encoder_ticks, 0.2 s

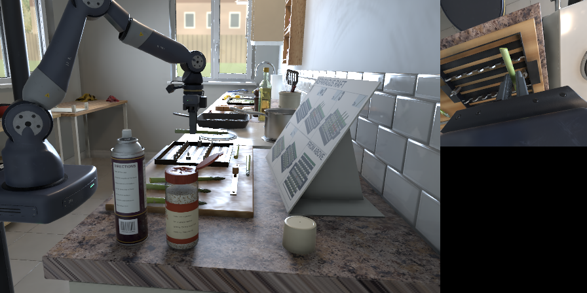R joints -33 34 79 0 67 -147, 459 263 79, 0 0 -100, -1 100 0, 12. Torso joints 496. Base. Camera 653 -812 285, -9 97 -23, 100 10 1
1668,2434,2944,2045,2814,376,12,496,0,0,2048

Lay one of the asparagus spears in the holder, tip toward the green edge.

1669,2431,2948,2045,2809,381,10,496,0,0,2048
